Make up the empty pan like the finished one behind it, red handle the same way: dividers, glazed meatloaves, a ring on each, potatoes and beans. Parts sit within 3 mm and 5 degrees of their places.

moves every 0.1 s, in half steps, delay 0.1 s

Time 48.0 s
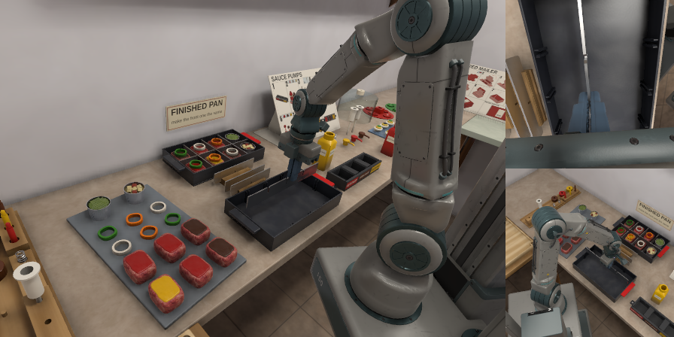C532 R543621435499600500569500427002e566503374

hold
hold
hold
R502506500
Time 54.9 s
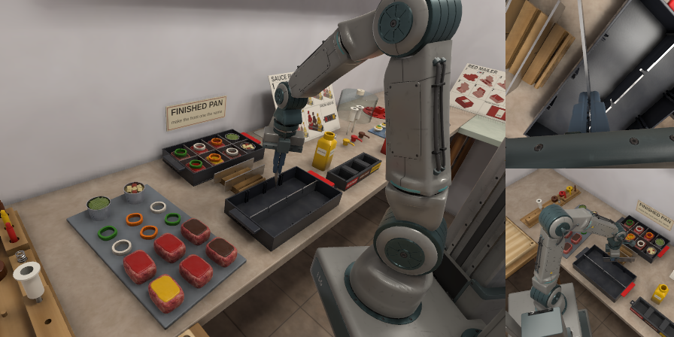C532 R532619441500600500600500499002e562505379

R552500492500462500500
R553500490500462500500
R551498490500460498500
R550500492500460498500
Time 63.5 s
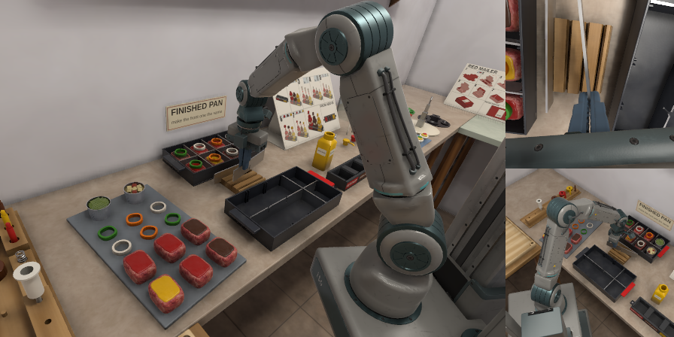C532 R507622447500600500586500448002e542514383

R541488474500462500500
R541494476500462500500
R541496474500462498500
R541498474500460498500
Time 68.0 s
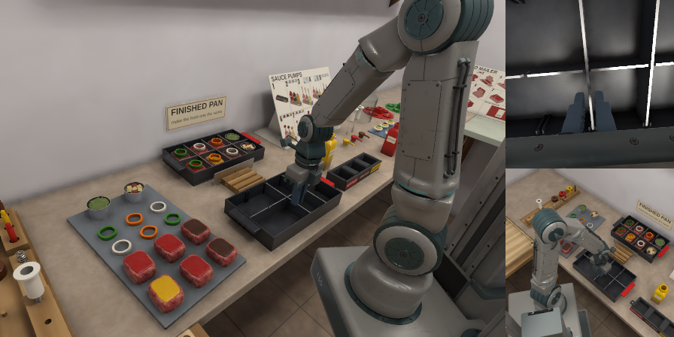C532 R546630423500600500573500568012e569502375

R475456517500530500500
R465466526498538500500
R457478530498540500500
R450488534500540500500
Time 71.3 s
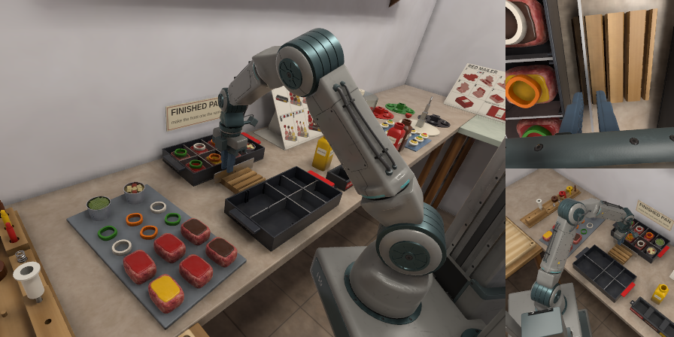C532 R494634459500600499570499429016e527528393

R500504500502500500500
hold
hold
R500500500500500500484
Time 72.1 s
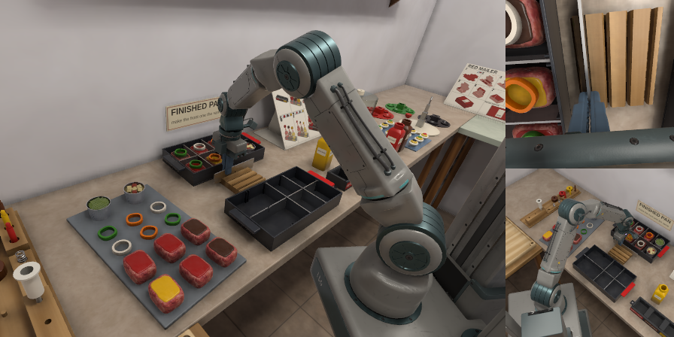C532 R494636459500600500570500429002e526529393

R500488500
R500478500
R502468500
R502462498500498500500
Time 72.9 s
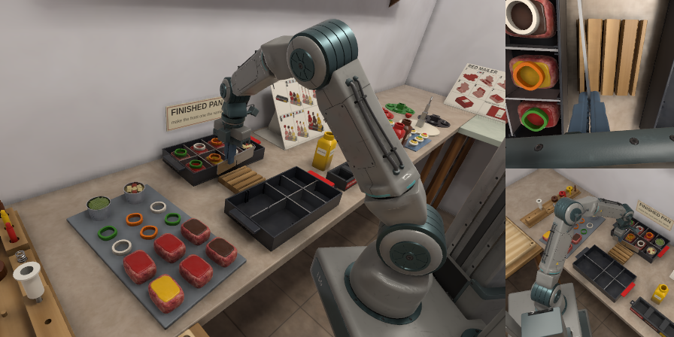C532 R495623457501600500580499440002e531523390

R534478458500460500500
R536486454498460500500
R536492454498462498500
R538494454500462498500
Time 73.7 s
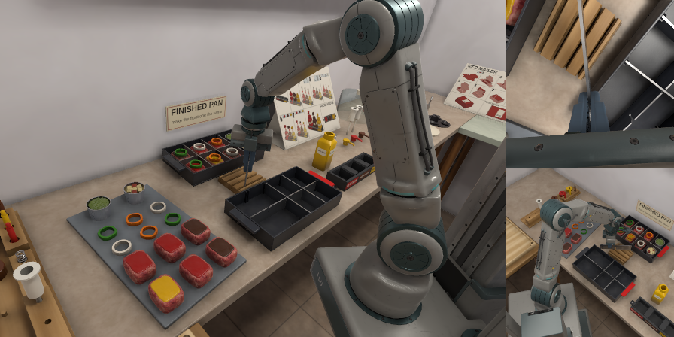C532 R510619438500600500600500492002e549509379

R538498452500462500500
R536500454500460500500
R536500454500460498500
R536500452500462498500
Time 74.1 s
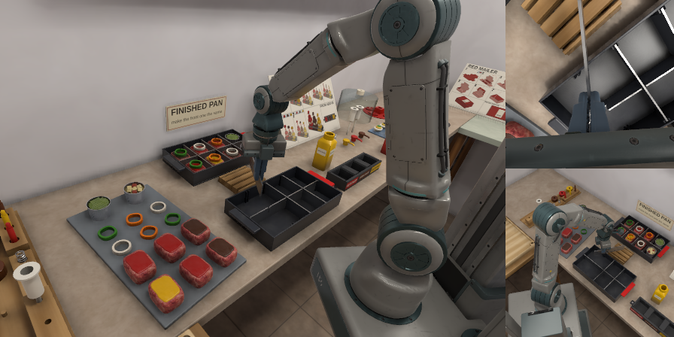C532 R518619428500600500598500521002e558505374

R538500452498462500500
R538502454498462500500
R536502454500462500500
R534504452500460498500
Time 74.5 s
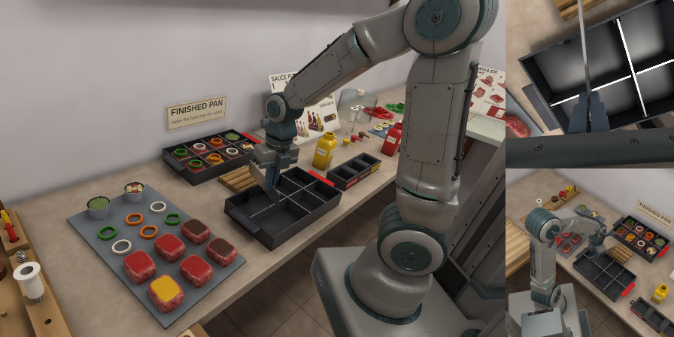C532 R525619418500600499588500547002e568502370

R534510456500462500500
R530516465500466500500
R517512479500480500500
hold
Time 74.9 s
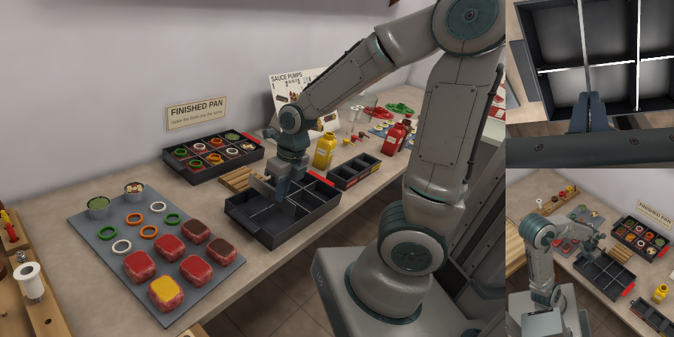C532 R532621410500600500573500568002e575500366

hold
hold
R502508500
R502516498
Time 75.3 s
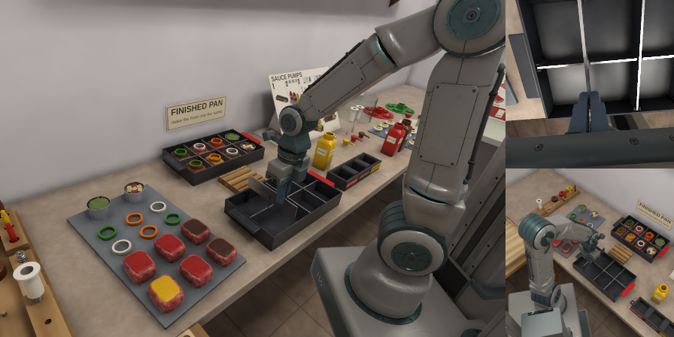C532 R532621410500600500573500569002e576500366

R500522500
R500522500
R500522500
R500524500
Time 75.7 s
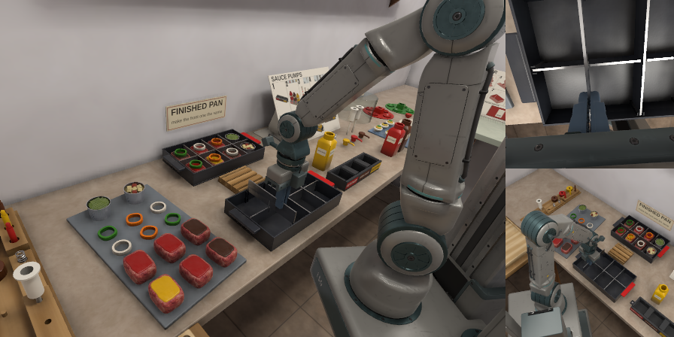C532 R532626409501600500573500568002e572501367

R500532500
R500538500
R500536500
R500526500
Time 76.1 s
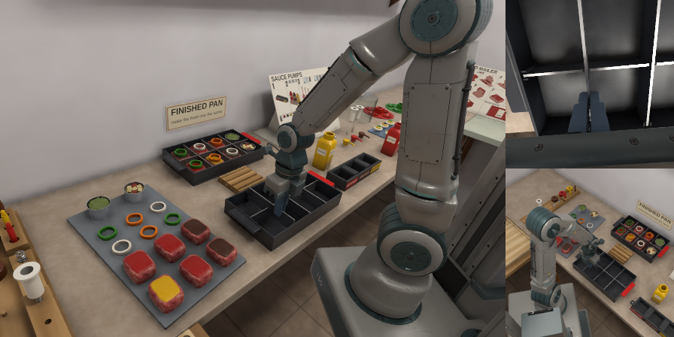C532 R532633409501600500573500568002e567502370

R500516500
R500510500
hold
hold
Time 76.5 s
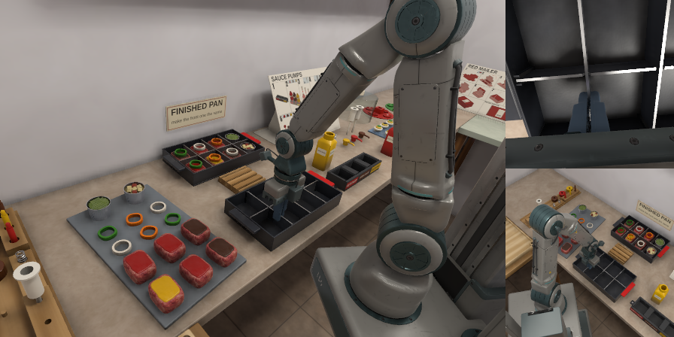C532 R532636409500600500573500568002e563503372

R500502500500500500510
hold
hold
hold
R500498500
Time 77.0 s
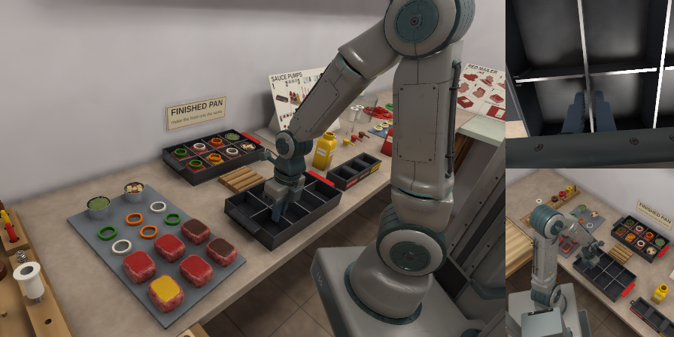C532 R532636409500600500573500568012e562503372

R500488500
R500476500
R500462500
R496452496500500500540
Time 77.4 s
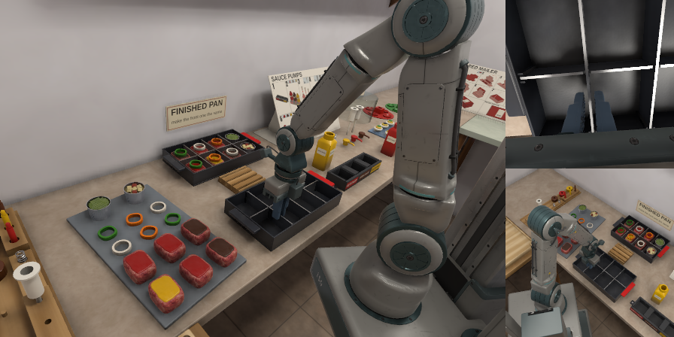C532 R532633409501600500573500568012e565503371

R475446477500496500540
R452446454500494500540
R431462435500492500515
R421480428498492500500
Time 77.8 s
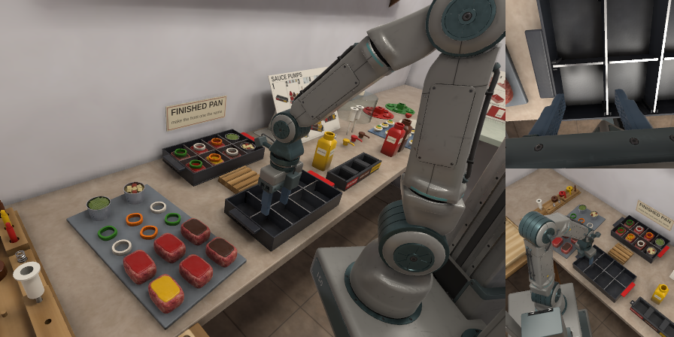C532 R526622403500600500571500570066e573500366

R417494426498492500500
R415500424500492500500
R418504422500492500500
R419510426500490500500
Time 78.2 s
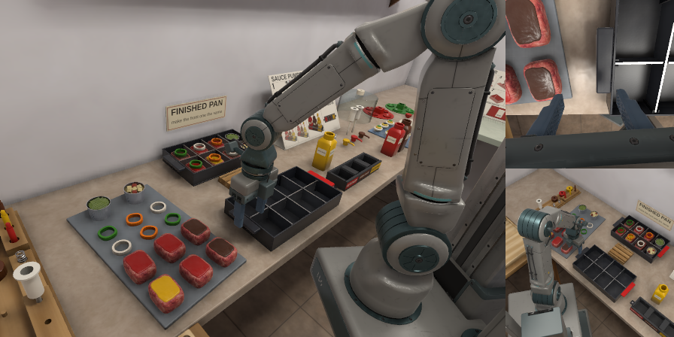C532 R509621388501600500567499574066e568501363

R437522441498492500500
R456530458498494502500
R477522479
hold
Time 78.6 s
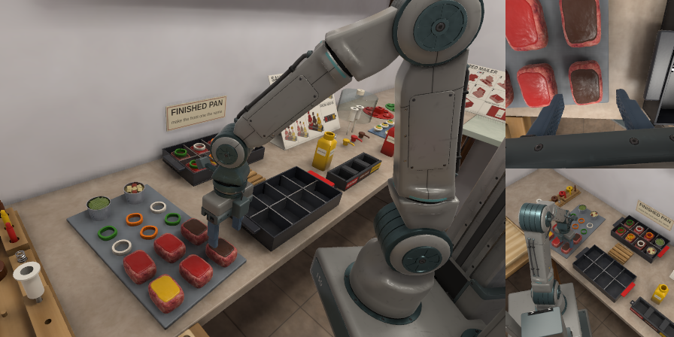C532 R497626377501600500563500578066e557504362

hold
R502498502500500500500
hold
R500502500500500500497
R500518500500498500500
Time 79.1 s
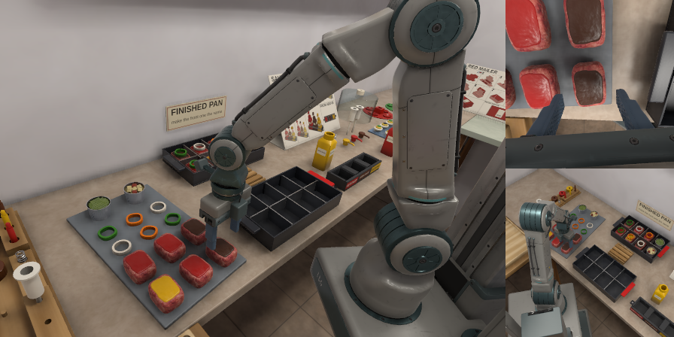C532 R497626376501600500563500578066e556504361

R498536500500496500497
R498546502
R500544502500498500497
R502530500
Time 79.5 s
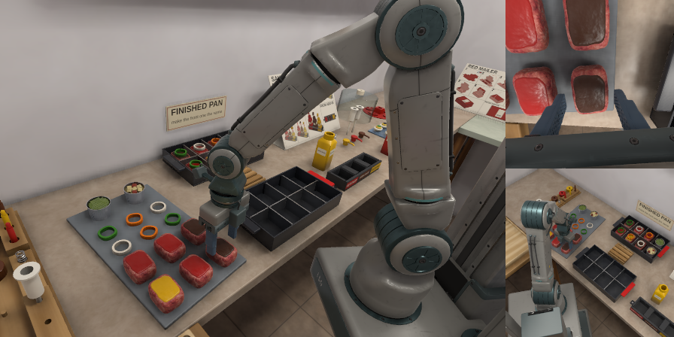C532 R496632376501600500561500579061e551506362

R500516500
R500506500
hold
hold
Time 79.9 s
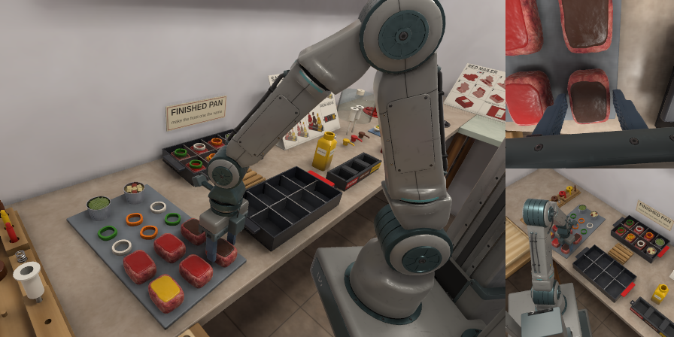C532 R496636377501600500561500579058e548507363

R500500500500500500497
hold
R500500500500500500497
hold
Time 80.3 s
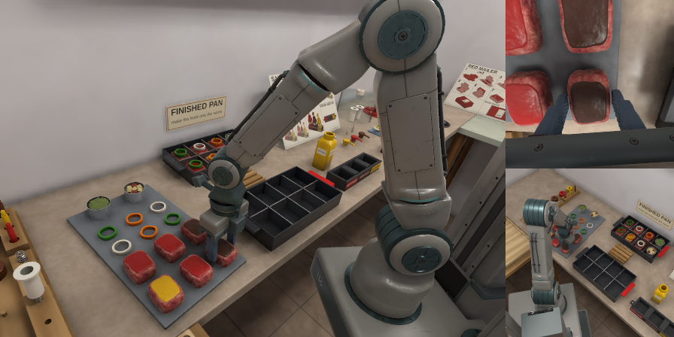C532 R496636377501600500561500579052e548507363

R500498500500500500497
hold
R500496500500500500497
R500484500500500500497
R502466502500502500497
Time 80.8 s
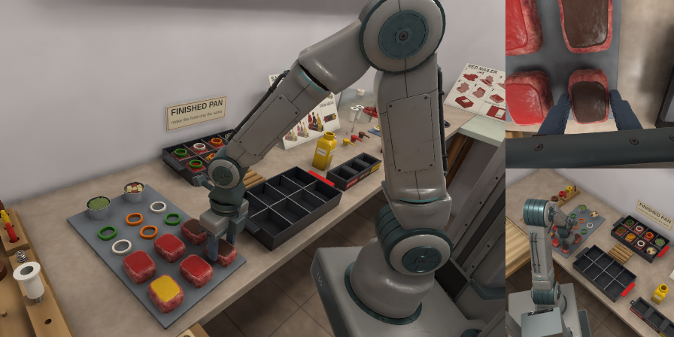C532 R496636376501600500561500579049e548507363

R507440516500504500497
R512422535500506500497
R523430563500508500500
R530452588500510500497
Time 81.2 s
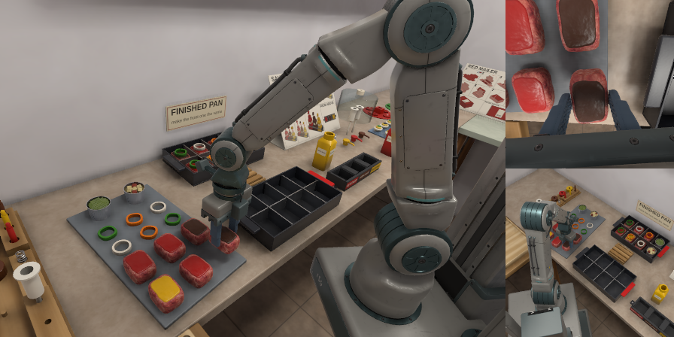C532 R498625380501600500563500578047e557504362

R535478602500510500500
R537492606500510500497
R537502604500510500500
R535508602502510500497
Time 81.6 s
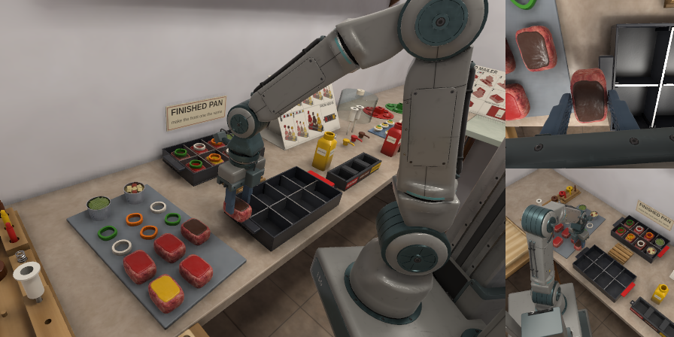C532 R504619399500600499568500573045e562503366

R530520584502508498500
R521526559500506498497
R511518529500504500500
R504506510502502500497
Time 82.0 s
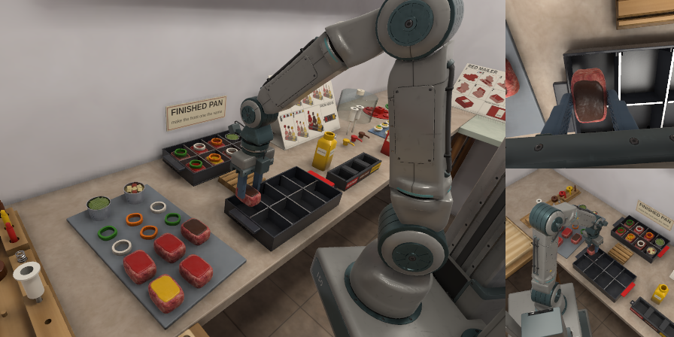C532 R511622416501600499573500569044e558505372

hold
hold
R500500500500500500497
hold
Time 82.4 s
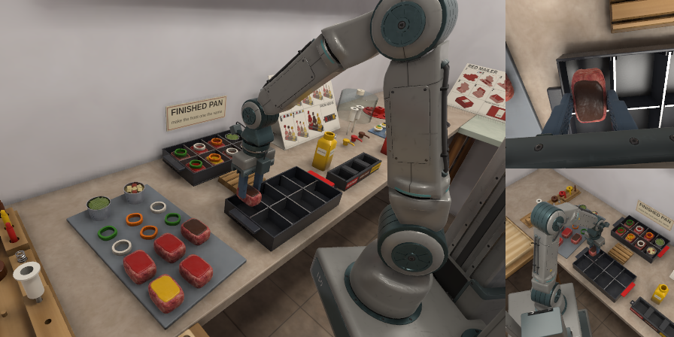C532 R511623418501600500573499568043e557505373

R500508498
R500524498
R500540498
R500548500500500500497
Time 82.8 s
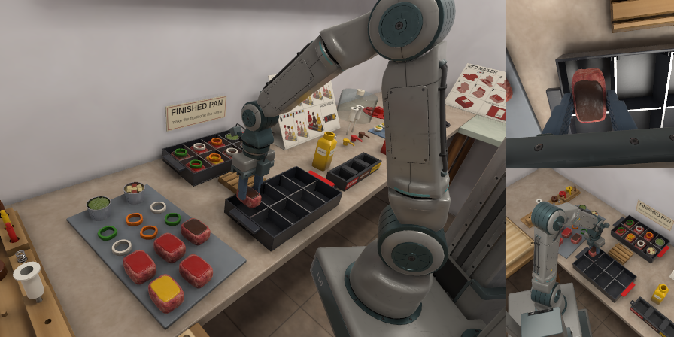C532 R511625417501600500573499568042e556505373

R500546500
R502538500
R500526500
R500516500
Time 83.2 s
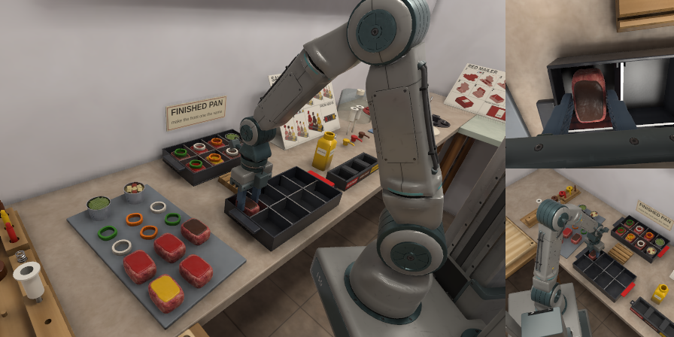C532 R511635417501600500573499568042e550508377

R500508500
hold
R500502500
hold
hold
R500500500
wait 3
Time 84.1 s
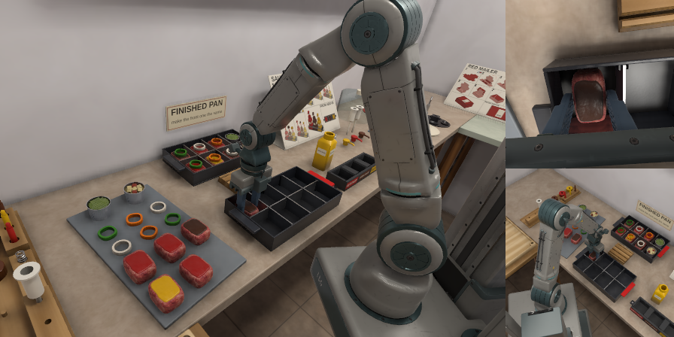C532 R511637417501600500573500568042e549509378

R500500500500500500511
hold
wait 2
R500496500
R500486500
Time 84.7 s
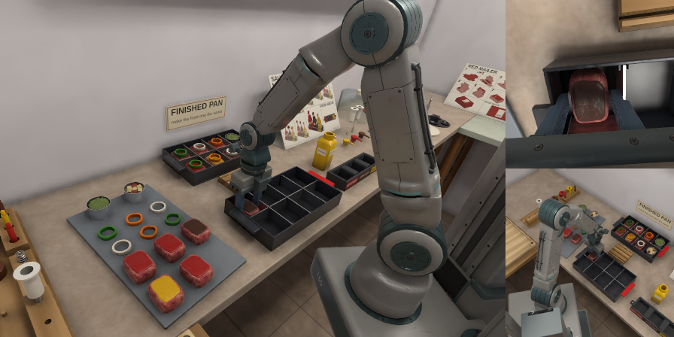C532 R511637417501600500573500568053e549509378

R500470500
R500454498
R492444492498498500513
R471442477498494500500
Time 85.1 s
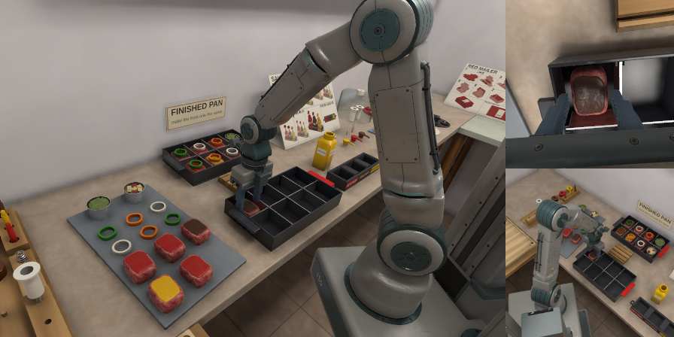C532 R511631417501600500573500568053e552507375

R450450460500492500500
R432468447500490500500
R427486440500490500500
R423496440500490500500
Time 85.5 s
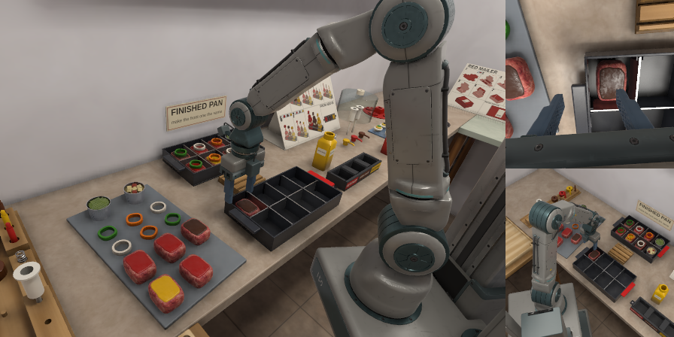C532 R502621410501600499569500572066e555505370

R423502438500492500500
R425508438500492500500
R431516445500492502500
R448524459500492502500
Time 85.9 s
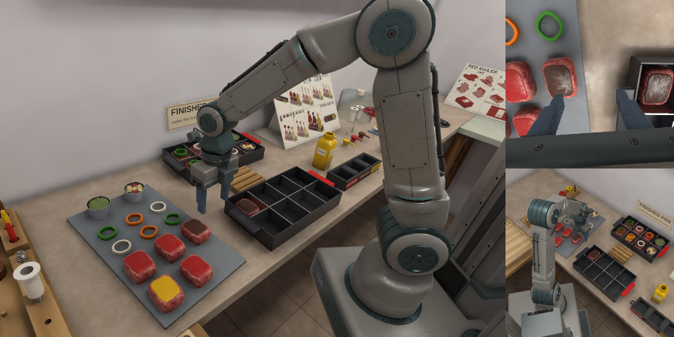C532 R486622398501600500565499576066e548508367

R469526477
R486516489
hold
hold
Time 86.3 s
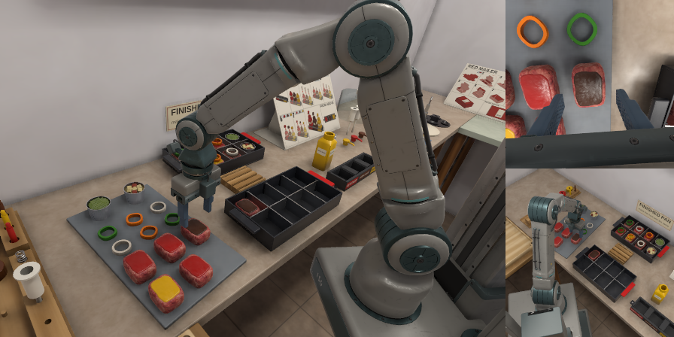C532 R479626392501600500562500578066e541511366

hold
hold
R500518500500500500497
R502536500
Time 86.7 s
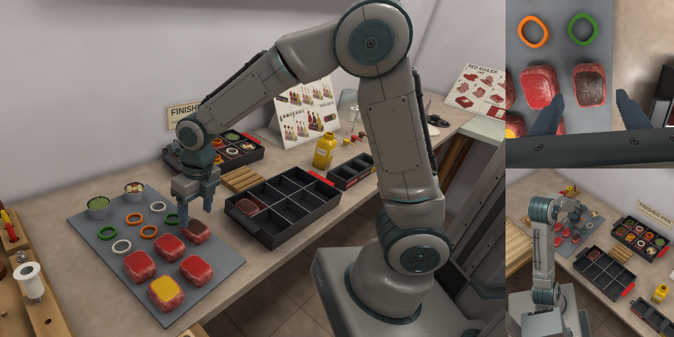C532 R479626392500600500562500578066e541511366

R500548500500500498497
R500544500500500500497
R500532498
R500516500500500500497
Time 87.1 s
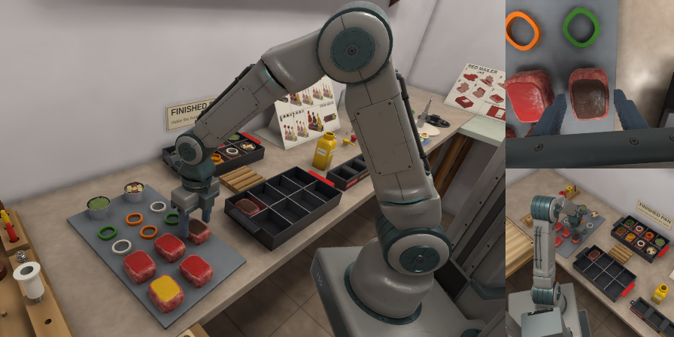C532 R479635392501600500562500578060e536514367

R500504500
hold
R500500500500500500497
hold
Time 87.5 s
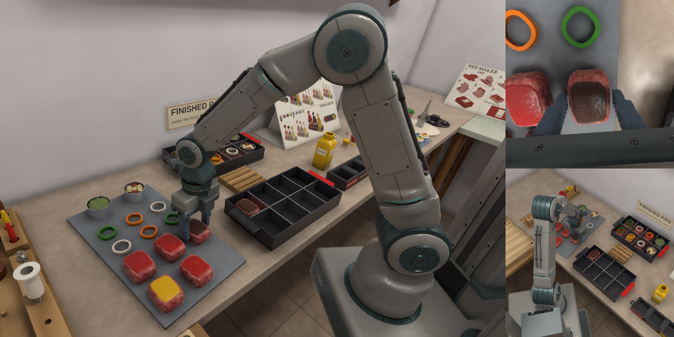C532 R479636391501600500562499578054e535514368

R500500500500500500497
hold
R500500500500500500497
hold
R500498500500500500497
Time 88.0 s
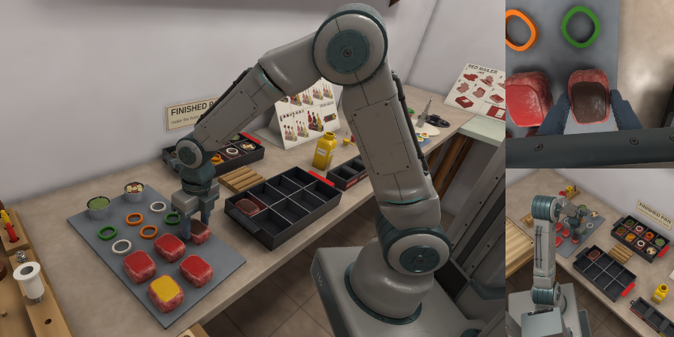C532 R479636391501600500562499578051e535514368

R500484500
R504466500500500500497
R518436507500502500500
R537418518500504500497
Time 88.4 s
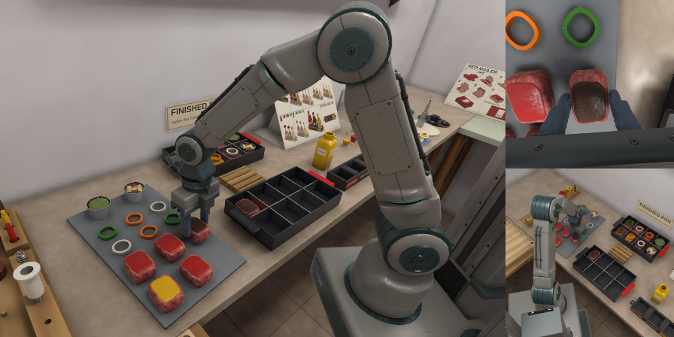C532 R479633391501600500562499578048e537513367

R567428533500504502500
R590454544500504500497
R604480551498506500500
R606492553500506500497
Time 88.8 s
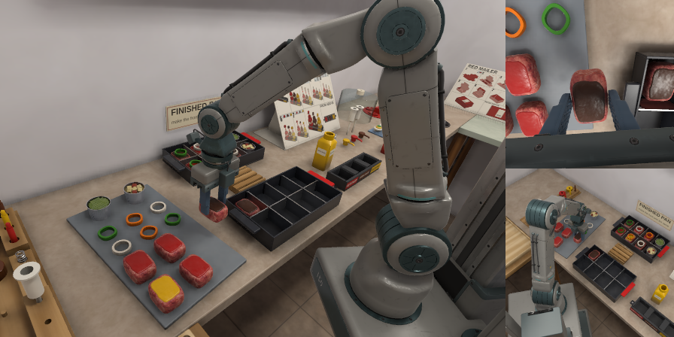C532 R491620397500600500564500577046e552506366

R608498551500506500500
R608500551500506498497
R608500553500506498500
R608500553500504498497
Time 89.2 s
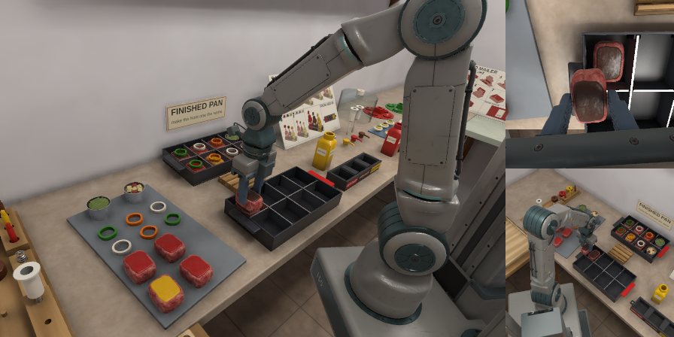C532 R513619408500600499568501574044e566502367

R608498551500506500500
R606500551500506500497
R606502553500506498500
R604508551500504498500
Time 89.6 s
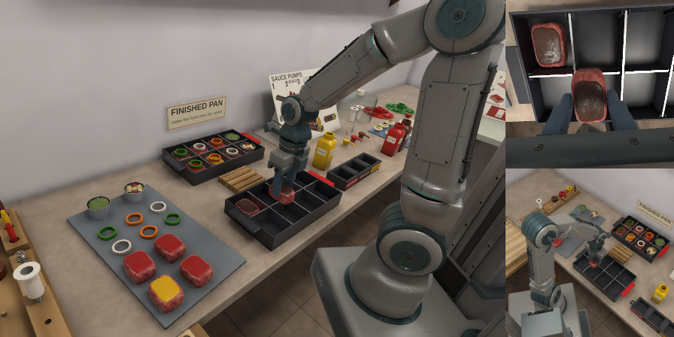C532 R536619419500600499570501571043e575500368

R586518542502504498497
R563526531
R531520515500502498500
hold
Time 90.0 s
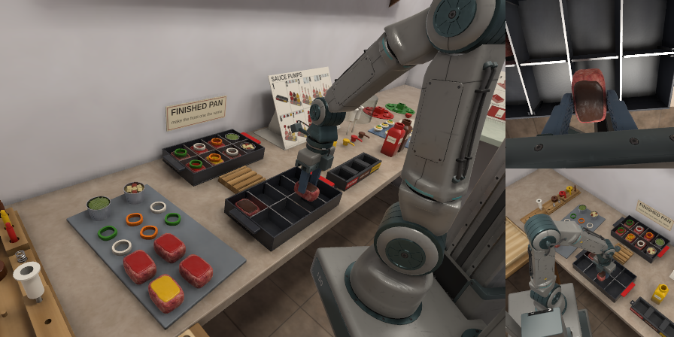C532 R553622427500600499572500569043e576501370

hold
R500498500502500500497
hold
hold
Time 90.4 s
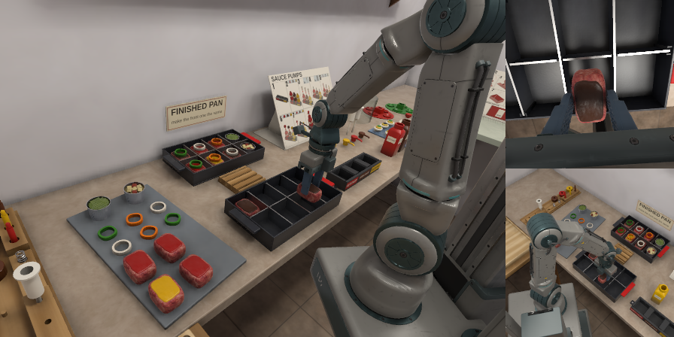C532 R555623428501600499573500569042e576501371

R500514500
R500530500
R500544498
R500546498
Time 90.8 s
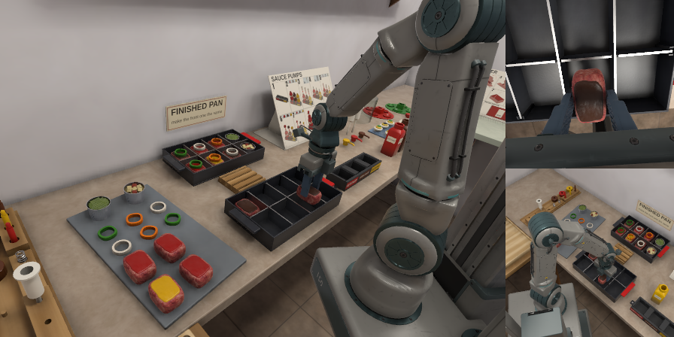C532 R555626428501600500573500569042e573501373

R500542500
R500532500
R500522500
R500512500
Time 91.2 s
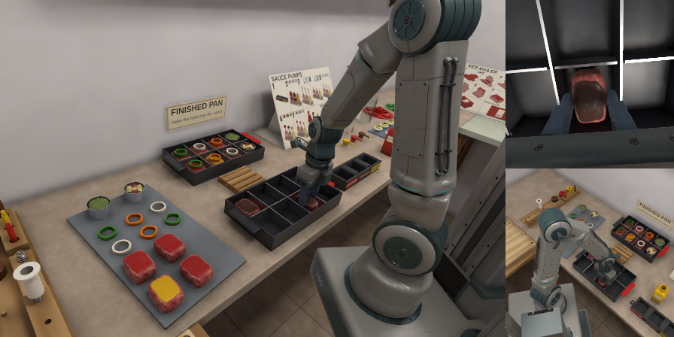C532 R555635428501600499573500569042e567504379

hold
hold
hold
R500500500500500500511
